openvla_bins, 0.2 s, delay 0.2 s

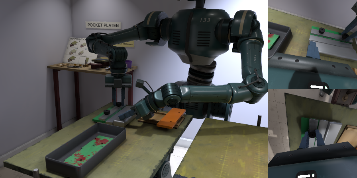R -65 58 1112, -1 96 27, 100 2 -3, 23. L -42 103 956, -81 42 42, 36 -22 91, 0. Base. Camera 1271, 1 -96 -26

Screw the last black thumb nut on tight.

128 128 128 128 211 151 0 128 128 128 128 128 128 0 128 128 128
